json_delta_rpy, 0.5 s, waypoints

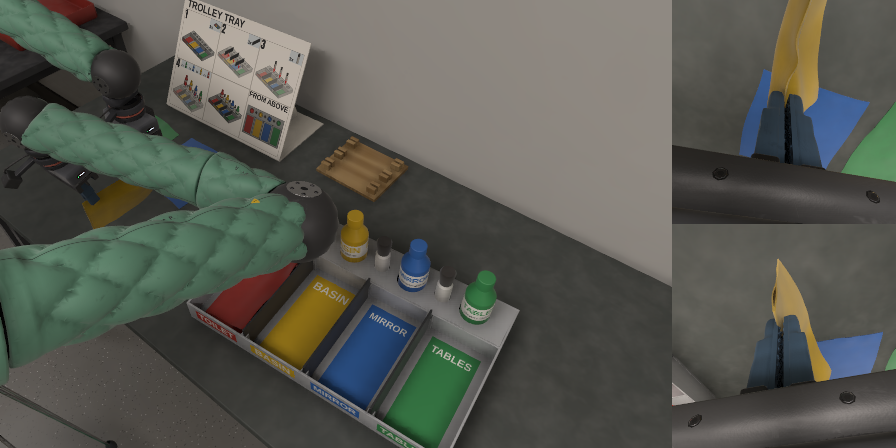R 492 146 164, 18 0 -98, -4 100 0, 2. L 631 151 162, -1 0 -100, -4 100 0, 3. Base. Camera 207 -701 922, 52 41 -75, 62 -79 0

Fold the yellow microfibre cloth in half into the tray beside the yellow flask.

{"right": {"position": {"x": 15.5, "y": -117.7, "z": 2.2}, "rotation": {"roll": 0.2, "pitch": 0.0, "yaw": 1.0}, "grip": 0.04}, "left": {"position": {"x": 16.2, "y": -116.7, "z": 2.6}, "rotation": {"roll": -0.2, "pitch": -0.1, "yaw": 1.3}, "grip": 0.04}}
